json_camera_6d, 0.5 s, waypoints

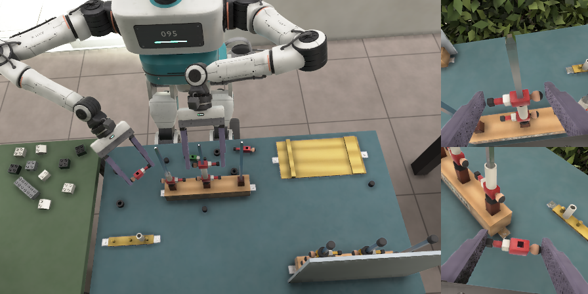R -266 83 1135, 53 77 37, -71 64 -31, 82. L -44 48 1016, 7 96 29, -100 7 1, 92. Base. Camera 1835, -4 -47 -88
{"right": {"position": [-0.266, 0.083, 1.135], "rotation": [0.471, 0.099, -0.877, -0.708, 0.635, -0.308], "gripper": 0.082}, "left": {"position": [-0.044, 0.048, 1.016], "rotation": [0.008, 0.286, -0.958, -0.998, 0.066, 0.012], "gripper": 0.092}, "base": [0.000, 0.000, 0.000]}

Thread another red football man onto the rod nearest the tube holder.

{"right": {"position": [-0.223, 0.022, 1.034], "rotation": [0.297, 0.214, -0.930, -0.887, 0.423, -0.186], "gripper": 0.072}, "left": {"position": [-0.024, 0.021, 1.062], "rotation": [0.008, 0.287, -0.958, -0.998, 0.067, 0.012], "gripper": 0.052}, "base": [0.000, 0.000, 0.000]}
